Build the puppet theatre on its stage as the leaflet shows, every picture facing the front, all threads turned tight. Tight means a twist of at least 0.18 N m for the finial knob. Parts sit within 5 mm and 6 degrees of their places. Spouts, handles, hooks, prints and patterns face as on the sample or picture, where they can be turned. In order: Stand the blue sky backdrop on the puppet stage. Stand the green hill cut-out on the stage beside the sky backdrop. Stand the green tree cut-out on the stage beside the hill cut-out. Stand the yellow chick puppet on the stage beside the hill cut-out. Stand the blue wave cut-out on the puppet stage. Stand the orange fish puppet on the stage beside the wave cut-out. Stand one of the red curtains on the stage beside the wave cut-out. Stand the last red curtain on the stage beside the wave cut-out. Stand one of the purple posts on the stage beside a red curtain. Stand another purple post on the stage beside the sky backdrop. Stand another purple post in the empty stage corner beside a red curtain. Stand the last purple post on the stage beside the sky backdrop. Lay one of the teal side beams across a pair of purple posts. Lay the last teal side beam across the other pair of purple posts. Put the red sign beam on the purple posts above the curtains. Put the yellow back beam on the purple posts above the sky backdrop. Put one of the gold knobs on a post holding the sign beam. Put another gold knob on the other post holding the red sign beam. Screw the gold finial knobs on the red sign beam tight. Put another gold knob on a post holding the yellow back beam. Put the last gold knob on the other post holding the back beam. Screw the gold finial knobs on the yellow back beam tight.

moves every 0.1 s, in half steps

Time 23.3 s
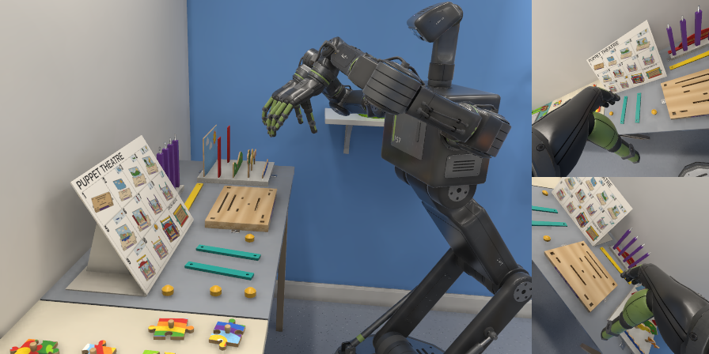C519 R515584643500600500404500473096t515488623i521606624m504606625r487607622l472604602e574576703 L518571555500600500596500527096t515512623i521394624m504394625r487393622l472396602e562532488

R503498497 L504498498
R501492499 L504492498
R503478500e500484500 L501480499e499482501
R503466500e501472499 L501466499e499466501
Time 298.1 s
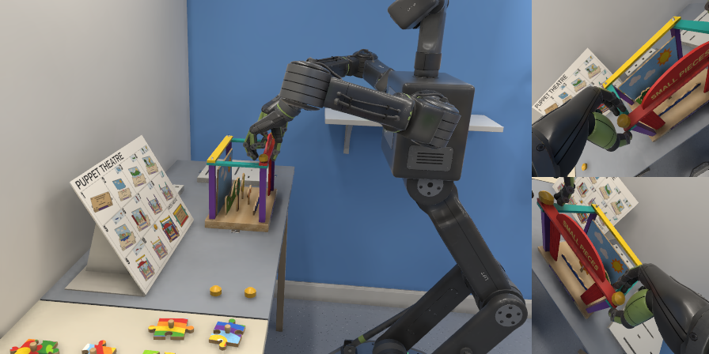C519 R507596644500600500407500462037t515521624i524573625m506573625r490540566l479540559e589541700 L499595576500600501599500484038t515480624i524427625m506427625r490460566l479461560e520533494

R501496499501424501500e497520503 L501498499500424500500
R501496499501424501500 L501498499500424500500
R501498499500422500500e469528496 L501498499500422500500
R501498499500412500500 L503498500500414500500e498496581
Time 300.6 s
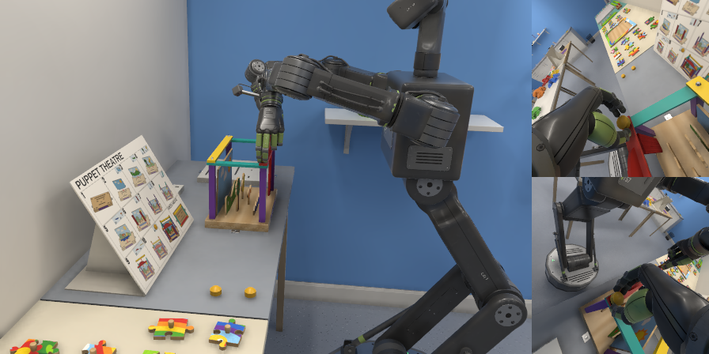C519 R506596644500600500547500412024t515527624i524565626m506567626r490540566l479540559e561547689 L499596576499600499505501600028t515473624i523430625m507431625r490460565l478461559e519534531

Rm500498499 Li500503500m500504500
R504496498500504500500t501507498i500495498m500498498r500500498l500500499 L503498497500504500500t500497500i500504500m500504500r500500501
R503498497500524500500t501510497i499495498m500498498r500500497l500500497 L503498497500524500500t500502500i500504500m500503500
R503498497500548500500i499495498m500497499r500500497 L503498497501550501500e503478484
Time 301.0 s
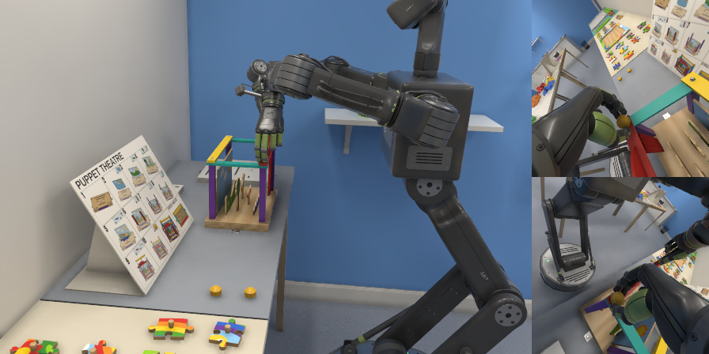C519 R506596644500600500535500407020t514530624i524564625m506565624r490540564l479540557e563547690 L499596576499600499518501598023t515473624i523435625m506436625r490460566l478460560e519533530

R504498498500574500500t501509497i499494498r500500497l501500498 L504498498501576501500t500495499i500500499m500501500l501501499e507464471
R504498498500596500500t502510498i499493498m500496499r500500497l501501498 L505498497500594500500t501487497i500502499m500503498r500500497l501500498
R503498497500604500500t503511497i499492498m499495498r500500497l500501498e580498533 L504498496500602500500t501483495i499505498m499505497l501500497e501476442
R501498496500602500500t503513497i499492498m499494498r500500497l500500498 L501498496500602500500i499507499m499508497r500500497
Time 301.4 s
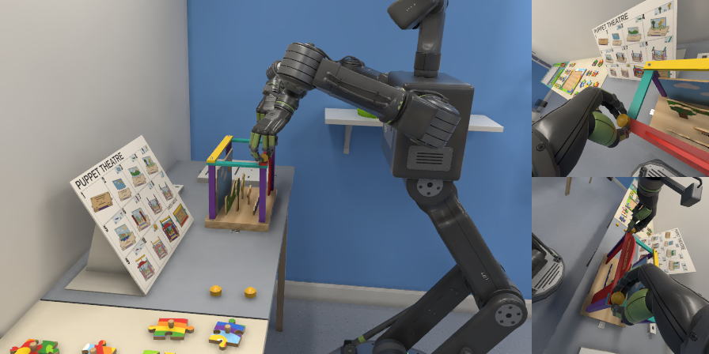C519 R507596645501600501466501406019t514530624i524564625m506564624r490540560l479541554e578548697 L499596576499600500578501562019t516469624i523435625m506435625r490460564l479461557e520527520

R500498494499594501500t504515496i499491498r500500497l500500498 L501498496500594500500i499507498r500500497l500500497e504486429
R501498496499588501500l500501498 L501498496500586500500t499487496i499508498m500509497r500500497
R503498497500584500500r500501498l500501498 L503498497500582500500i499507498m500508497r500500497l500500498
R503498497500582500500i498490497m500494498 L503498497500580500500r500500497l501499498e507508426
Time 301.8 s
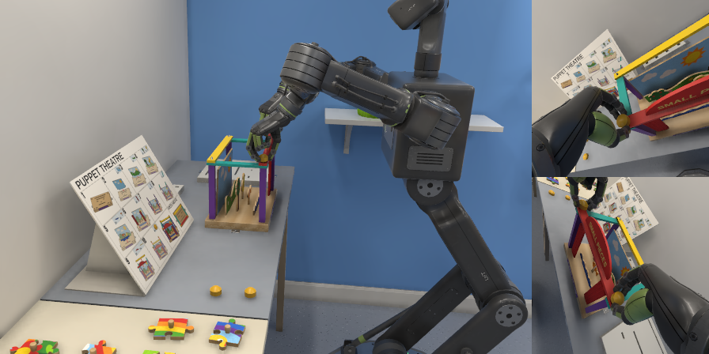C519 R506596644500600500415500447018t514530624i524564625m506564624r491540558l479541552e589548700 L499596576500600501600500500019t516470624i523436625m506436625r490460560l479460555e521526504

R501498496500580500500 L501498499500580500500
R500498497500582500500r499501499l500501499 L501498499500582500500r500499497l500499498
R501498499500586500500 L503498497500584500500e514522430
R501498499500584500500 L501498496500582500500
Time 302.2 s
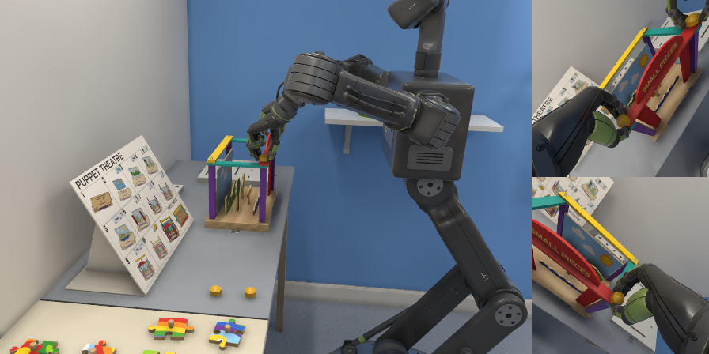C519 R507596644500600500400500507018t515530624i524563625m506564624r490541557l478542551e585546699 L500596576500600500581500441019t516470624i523436625m506436625r490459557l479459552e523529488

R500498500500580500500r500502499 L500498497500576500500t498486496r499499499l500499499
R499498499500574500500 L500498497501572499500
R501498499500572500500 L501498499501572499500
R503498497501570499500e431476463 L501498499500570500500r500498499l500500499e494546489
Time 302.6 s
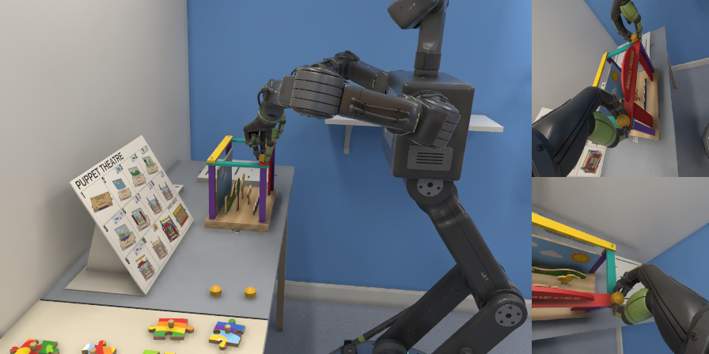C519 R506596644499600500419499559018t515530624i524563625m506564624r490543556l478542551e572542694 L499596576501600500538500408019t515470624i523436625m506436625r490458557l478458552e525535480

R501498499501570499500 L501498499500568500500t499488497i500504499m500507497e484574500
R501498499500576500500e435478456 L501498499500576500500t499491498i500503499m500505498e481598513
R503498497500586500500e434460442 L500498497499588501500e474590533
R503498497501594499500e439436430 L501498499499596501500
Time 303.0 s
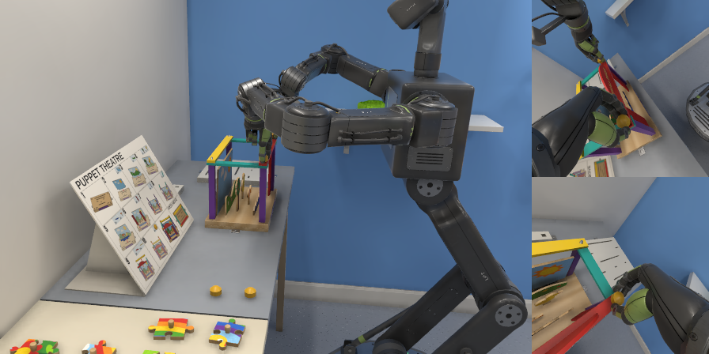C519 R506596644500600500468499595018t515530624i524563625m506564624r490543556l478542551e558536684 L499596576501600499479499402020t515470624i524436625m506436625r490457556l478458551e521552483

R501498499500600500500e448428422 L503498500500602500500
R501498501500600500500e459450435 L503498500501600501500
R501498501500588500500e468470448 L503498500501588501500t499489496i499504499m500506497
R503498500500566500500 L503498500500566500500t499490497
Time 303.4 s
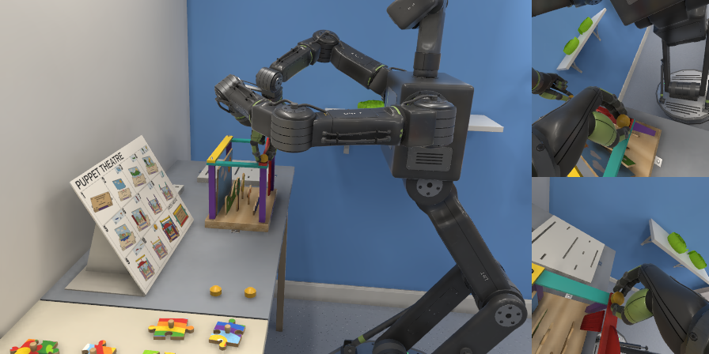C519 R506596644500600501536499593018t515530624i524563625m506564624r490543556l478542551e549524670 L499596576501600500421501438019t515470624i523436624m506436625r490457556l478458551e516556500

R503498497500532500500 L503498500499532501500t499488496m500507497e494490534
Lt499491498i500503499m500506498
hold
L503496497500500500500
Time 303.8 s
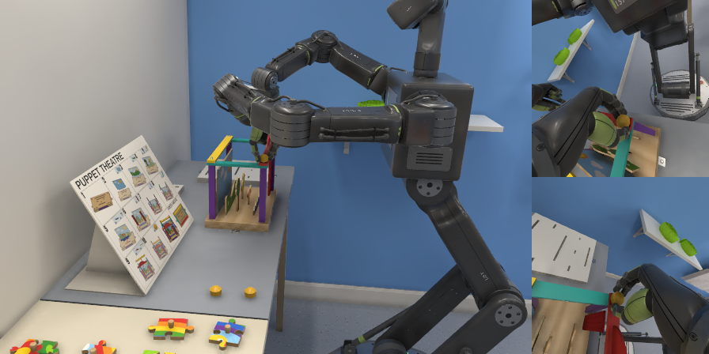C519 R506596644500600501544499590018t515530624i524563625m506564624r490543556l478542551e548524668 L499596576500600499416500445020t515470624i524436624m506436625r490457556l478458551e515555504

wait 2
R503498500
hold
L504496498
Ri498489497m500495499 L506496500
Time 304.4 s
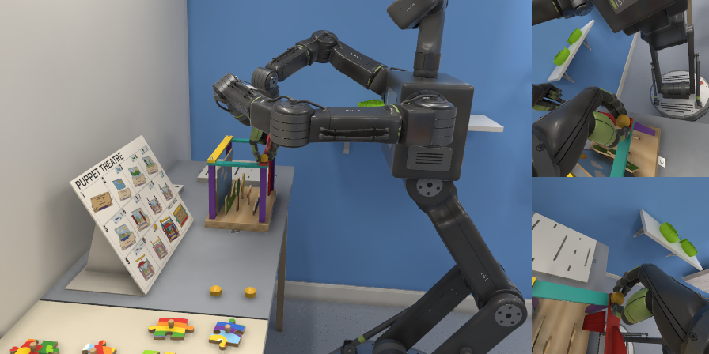C519 R506596644500600501543499590018t515530624i524563625m506564624r490543556l478542551e548524669 L499596576501600499416500445020t515470624i524436624m506436625r490457556l478458551e515555504

hold
hold
hold
R503498497499496501500t502508498i499494498m500498499 L501494499500496500500t499495499i499502500m500503499
R503498497499492501500t500501500i500499500m500499500 L501494499500492500500t500499500i500501500m500501500
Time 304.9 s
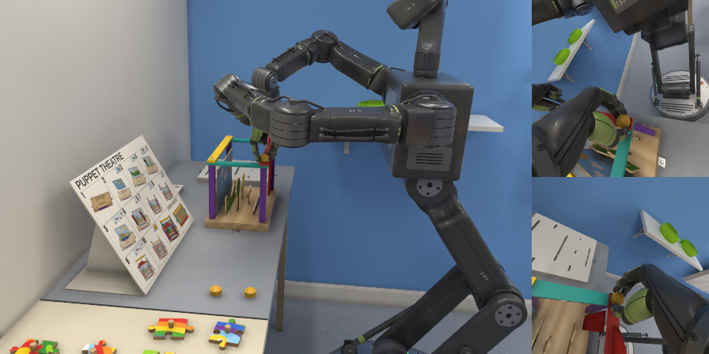C519 R506596644500600501542500591019t515530624i524563626m506564625r490543556l478542551e548524669 L499596576501600499417500444020t515471624i524436625m506436625r490457556l478458551e515555504

R504498498500490500500t500498500i500502500m500502500 L504494498500490500500t500502500i500498500m500498500
R503498500500484500500t500496500i500504500m500504500e503494500 L504496498501484501500t500504500i500496500m500496500
R501498499500468500500t500493500i500510500m500509500r500499502l500499501 L501496499501468501500t500507500i500492500m500493500r500501502l500501501
R503496497500450500500t500493500r500498504l500498503 L501498499500450500500t500507500i500494501m500494500r500502504l500501504
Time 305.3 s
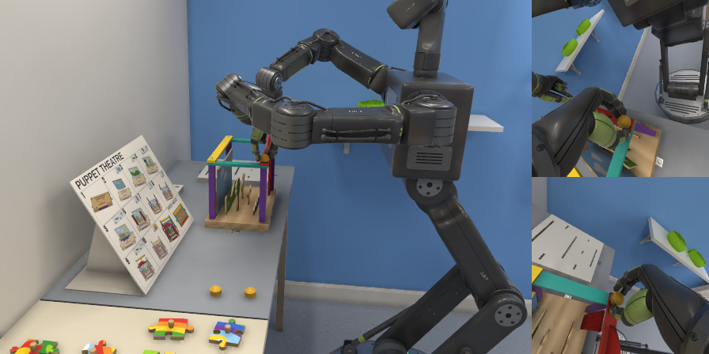C519 R506596644500600500528500596028t515525624i524568626m506568625r490543556l478542551e550523670 L499596576500600499427500432029t515475624i524432625m506431625r490457556l478459551e516555499

R503496497500428500500t500496500i499505499r500499503l501498506 L503498497500428500500t500504500r500504505l500501503e515494438
R503498497501410501500r500499506l500499503e541494539 L503498497500410500500r500501506l501501505
R504498498501406501500i500499500l500500502 L504496498500406500500i500499500r500500504
R504496498500410500500r500500504l500500502 L504498498501408501500r500499503l500500503e525456445
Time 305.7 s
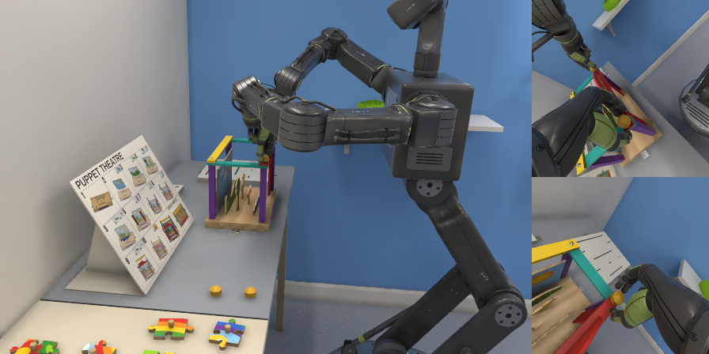C519 R506596643499600501465499594037t515521624i524573625m506573625r490541563l478540555e558522678 L499596576501600499480499402037t515479624i524428626m506428625r490459563l478460556e520552485

R503498500500416500500r500500502e558530559 L503498500503416500500r500500502l500500502
R501498501500422500500r500500502 L503498500501422499500r500500502
R501498501500426500500l500500502 L501498501501424499500
R501498499500426500500 L501498501500422500500l501500501e505452510
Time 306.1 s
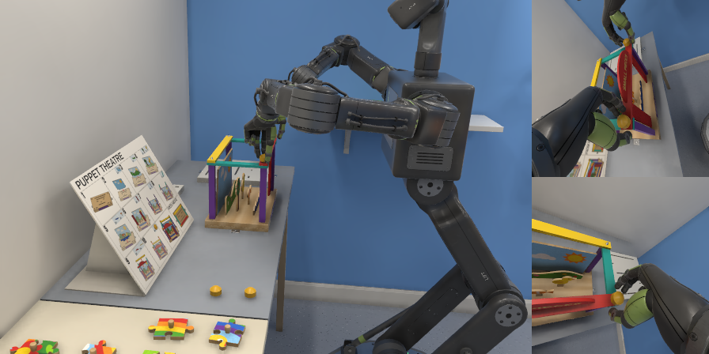C519 R506595644500600500418500557037t515521624i524573626m506573625r490541565l478540558e572529690 L500596576501600500540500408037t515479624i524427625m506428625r490459565l478460558e524541479

R503498497500424500500 L503498500500424500500e500452524
R503498500500422500500r500499501l501499501 L501496499500422500500
R503498500500420500500 L501498499500418500500l500501501
R503498500500418500500 L501498499501416501500
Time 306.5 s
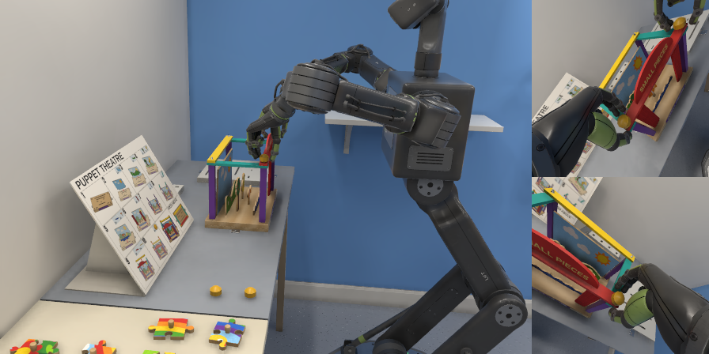C519 R507595644500600501400500501037t515521624i524573626m506573625r490540566l479539560e585538698 L500595576501600500585500447037t515479624i524427625m506428625r490459566l479461559e522533487

R501498499499420501500 L501498499501420501500e486478567
R501498499499424501500 L501498499500422500500
R501498499501424501500e496520502 L501498499501422499500
R501496499501422501500e482528500 L501498499501422499500
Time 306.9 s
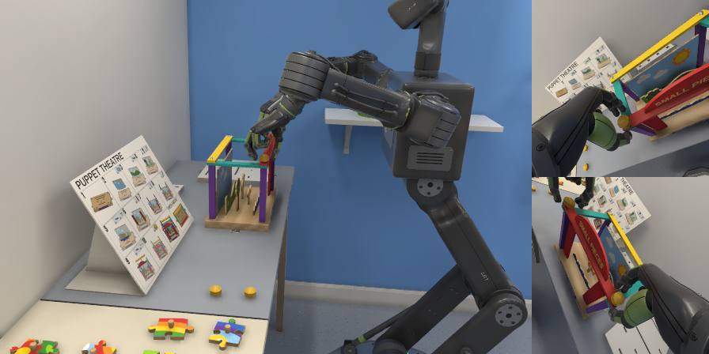C519 R506596644500600500416500445037t515521624i524573626m506573625r490540566l479539560e589543700 L500595576500600501600500504037t515479624i524427625m506428625r490459566l478461560e520529502

R501498499500422500500e469530496 L501498499500422500500
R503498497500416500500 L503498500500416500500
R503498497500404500500 L504500498499408499500e504494581
R503498497500398500500 L503500497499402499500e515476583
